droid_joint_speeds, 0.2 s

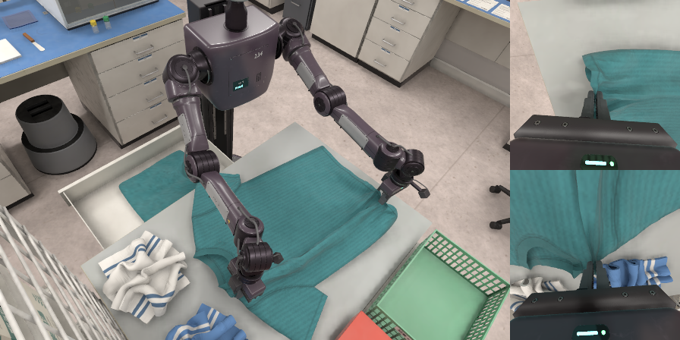R joints 53 16 -7 49 17 -101 -111, 665 -404 858, -1 -21 -98, 100 -7 0, 5. L joints 67 -5 0 25 42 -93 -41, 703 206 857, -1 -6 -100, -7 -100 6, 4. Torso joints 671. Base. Camera 886 -595 1816, -45 41 -79, 60 80 7

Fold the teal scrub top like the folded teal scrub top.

[0.01, 0.01, 0.01, 0.01, -0.03, -0.01, 0.02, 0.94, -0.01, 0.00, -0.02, 0.03, 0.01, -0.03, 0.00, 1.00, 0.097, 0.000, 0.000, 0.00]
